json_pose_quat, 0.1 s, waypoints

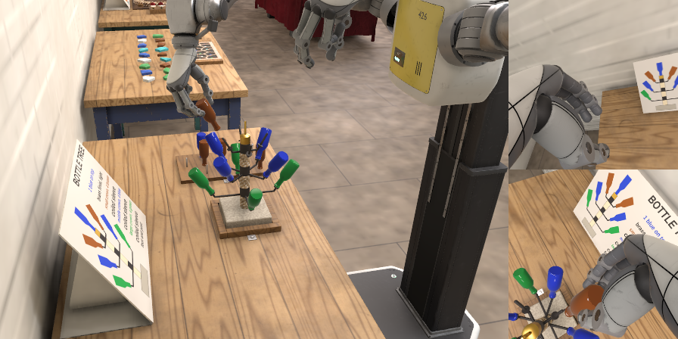R 681 0 1114, -49 -2 -87, 73 53 -43, 26, tips 15 27 134, 26 69 135, 7 70 135, -12 46 60. L 529 384 1345, 7 -16 -99, -91 -42 0, 39, tips 14 -23 134, 26 -78 136, 7 -78 136, -11 -43 71. Base. Camera 825 1168 1577, -20 -85 -48, -97 22 1
{"right": {"position": [0.681, 0.000, 1.114], "rotation": [0.219, -0.466, -0.847, 0.131], "gripper": 0.026, "thumb": [0.015, 0.027, 0.134], "index": [0.026, 0.069, 0.135], "middle": [0.007, 0.070, 0.135], "ring": [-0.012, 0.046, 0.060]}, "left": {"position": [0.529, 0.384, 1.345], "rotation": [0.046, 0.841, -0.535, 0.073], "gripper": 0.039, "thumb": [0.014, -0.023, 0.134], "index": [0.026, -0.078, 0.136], "middle": [0.007, -0.078, 0.136], "ring": [-0.011, -0.043, 0.071]}, "base": [0.000, 0.000, 0.000]}

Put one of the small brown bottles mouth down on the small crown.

{"right": {"position": [0.684, 0.009, 1.112], "rotation": [0.220, -0.468, -0.845, 0.134], "gripper": 0.012, "thumb": [0.015, 0.038, 0.131], "index": [0.025, 0.062, 0.134], "middle": [0.007, 0.066, 0.134]}, "left": {"rotation": [0.047, 0.840, -0.535, 0.073], "gripper": 0.040, "thumb": [0.014, -0.022, 0.134], "index": [0.025, -0.079, 0.136], "ring": [-0.011, -0.044, 0.071]}}
